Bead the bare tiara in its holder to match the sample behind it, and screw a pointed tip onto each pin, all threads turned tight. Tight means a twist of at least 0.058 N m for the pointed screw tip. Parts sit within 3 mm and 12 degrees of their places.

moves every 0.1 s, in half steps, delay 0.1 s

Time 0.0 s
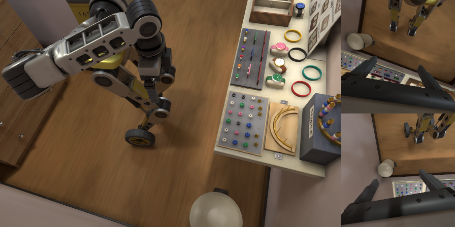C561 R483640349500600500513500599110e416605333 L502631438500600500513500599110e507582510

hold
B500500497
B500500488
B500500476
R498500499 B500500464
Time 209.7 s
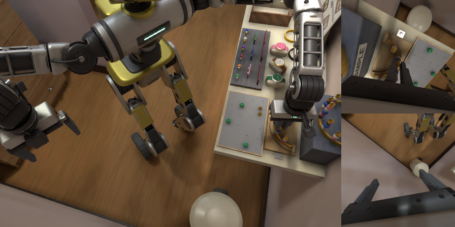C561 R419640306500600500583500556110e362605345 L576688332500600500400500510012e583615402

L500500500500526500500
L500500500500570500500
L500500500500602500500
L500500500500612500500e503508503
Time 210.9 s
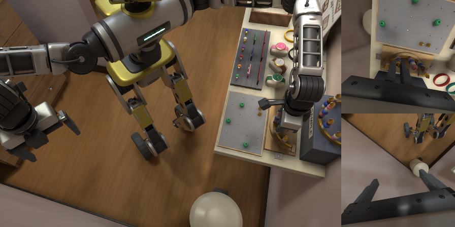C561 R419640305500600500583500556110e362606345 L576688332500600500541500591012e584620403

L500500500502614501500e500504500
L500500500500616500500
L500500500500592500500
L500500500500546500500
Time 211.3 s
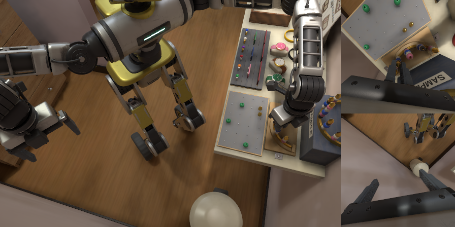C561 R419640305500600500583500556110e362606345 L576688332500600500595500531012e585622403

hold
hold
L500500500500500500510
L500500500500500500508
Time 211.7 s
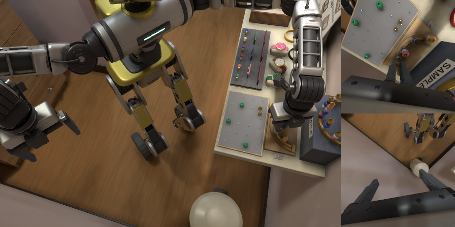C561 R419640306500600500583500556110e362606345 L576688332500600500599500511012e585622403

hold
hold
L500498500
L500488500
L499472502
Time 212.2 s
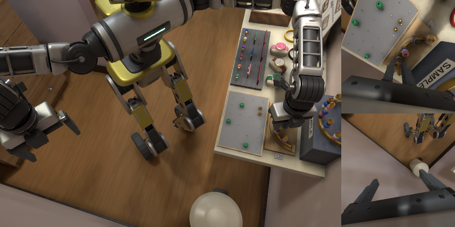C561 R419640306500600500583500556110e362606345 L576687332500600500599500511020e585622403

L499454508500496500500
L495444517500492500500
L492458529500490500500
L488480540500488500500
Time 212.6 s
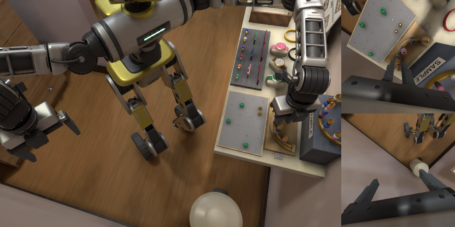C561 R419640305500600500583500556110e362606345 L575678335500600500599500515020e586618407

L483512556500482500500e515494547
L479538567500478500500
L480560570500476500500
L481572566500474500500
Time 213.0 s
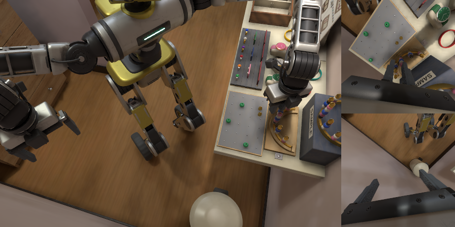C561 R419640306500600500583500556110e362605345 L572682347500600499596500528020e589619418

L484572554502478501500
L487560538502486501500
L493542521500492500500
L498524510
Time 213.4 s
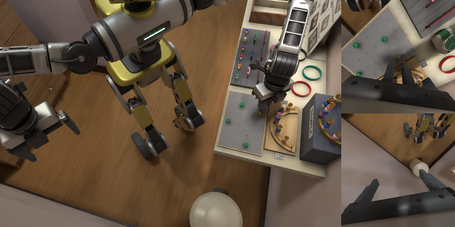C561 R419640306500600500583500556110e362605345 L569694357500600500591500541020e591623423

L498512504
hold
hold
hold
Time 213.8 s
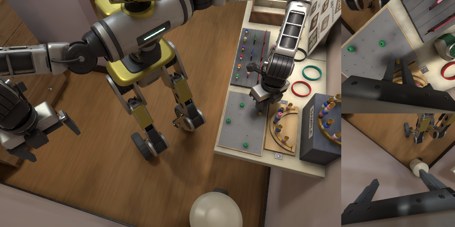C561 R419640306500600500583500556110e362605345 L568698358500600500591500542020e591625424

hold
L501510498
L501520498
L500524500
L500520500
hold
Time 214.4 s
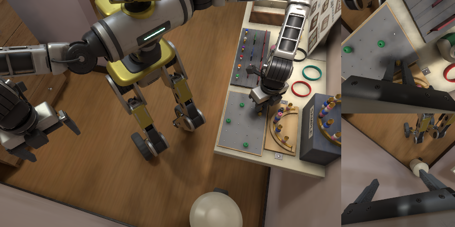C561 R419640306500600500583500556110e362605345 L568702358500600500591500542020e591627423

hold
hold
L500500500500500500489
hold
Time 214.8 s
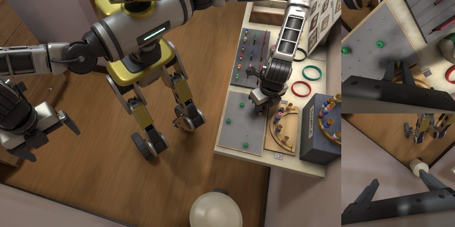C561 R419640306500600500583500556110e362605345 L568702358500600500591500542020e591627423

hold
hold
L500500500500500500496
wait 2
L500486500500482500500e499488502
L500472500500462500500e498482504
